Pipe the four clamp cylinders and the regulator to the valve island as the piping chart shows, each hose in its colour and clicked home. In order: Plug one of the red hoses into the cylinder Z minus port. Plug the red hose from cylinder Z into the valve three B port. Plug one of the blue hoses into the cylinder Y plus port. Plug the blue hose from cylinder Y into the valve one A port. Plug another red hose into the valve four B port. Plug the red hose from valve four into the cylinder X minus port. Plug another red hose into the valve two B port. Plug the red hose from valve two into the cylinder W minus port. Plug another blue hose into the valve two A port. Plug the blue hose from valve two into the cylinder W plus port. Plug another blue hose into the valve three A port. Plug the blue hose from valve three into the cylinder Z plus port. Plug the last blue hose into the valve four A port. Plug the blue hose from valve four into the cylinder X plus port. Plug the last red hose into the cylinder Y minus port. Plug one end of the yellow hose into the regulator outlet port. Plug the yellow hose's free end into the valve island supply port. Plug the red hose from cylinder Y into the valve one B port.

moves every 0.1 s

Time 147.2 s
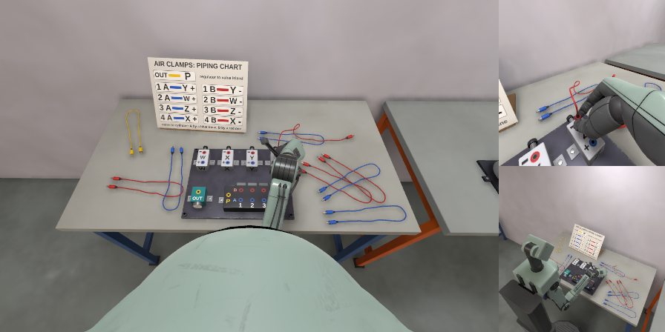C556 R533673387468579552582496557000t520544648i522570651m508554575r487552567e507661260 E500556

R500500501t500504499i500495499
R500500501t500499500i500501500
hold
R499500500i500501500
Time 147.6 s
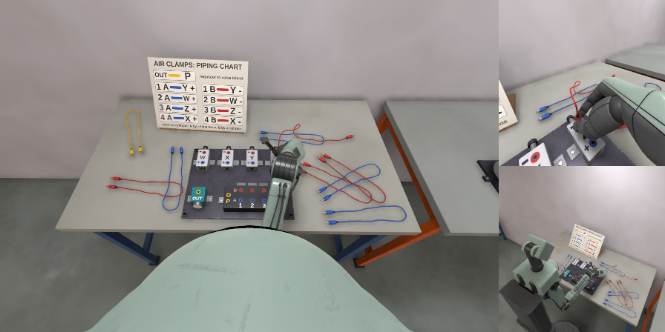C556 R533673387467579551582497557001t520542649i522572651m508554575r487552567e508661260 E500556

R499499501t500499500
R500499502t500497500i500503500
R500499502t500496500i500504499
Rt501496499i500503499
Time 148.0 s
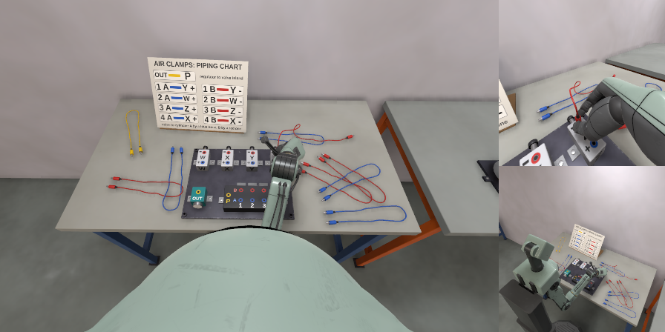C556 R533673388467580551582497557005t520540649i522574651m508554575r487552567e508661260 E500556

Rt500499500m500500502r500499502
Ri499499500m500498508r500497507
Rm500498509r500497508
Ri499497499m499499512r500498511
